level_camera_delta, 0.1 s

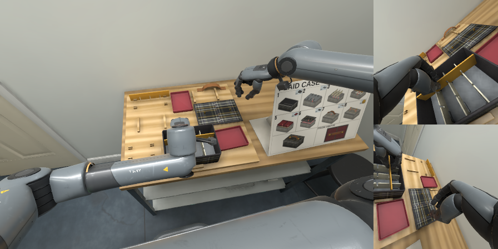R 215 475 468, 0 100 1, -81 -1 59, 13, tips 16 33 123, 25 62 125, 6 62 124, -13 40 66. L -12 584 348, -1 100 5, 12 5 -99, 0, tips 16 -41 123, 24 -55 124, 6 -54 125, -13 -42 57. Base. Head -13 55. Camera 684, 0 82 57, 100 0 0

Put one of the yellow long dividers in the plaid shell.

R500500500500500500499t500501500i500500500m500500500r500500500 L500505500t504473486i499513494m500514492r500501501 B500500500 E500500
